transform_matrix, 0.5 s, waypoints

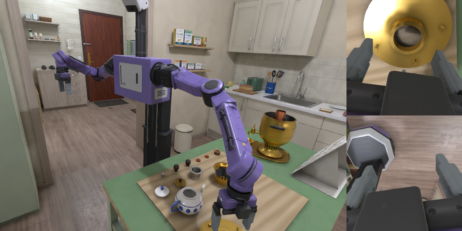R 320 -430 283, 0 0 -100, 0 -100 0, 94. L 348 750 87, 0 0 -100, 75 -66 0, 94. Base. Camera 796 848 578, -74 -58 -34, -63 77 6
right matrix: 1.000 0.000 0.000 0.320 0.000 -1.000 0.000 -0.430 0.000 0.000 -1.000 0.283; gripper: 0.094
left matrix: 0.661 0.750 -0.002 0.348 0.750 -0.661 -0.003 0.750 -0.003 0.000 -1.000 0.087; gripper: 0.094
base: 0.000 0.000 0.000

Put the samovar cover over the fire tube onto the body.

right matrix: 1.000 0.000 0.000 0.319 0.000 -1.000 0.000 -0.430 0.000 0.000 -1.000 0.284
left matrix: 0.676 0.737 0.003 0.354 0.737 -0.676 0.002 0.748 0.004 0.001 -1.000 0.067
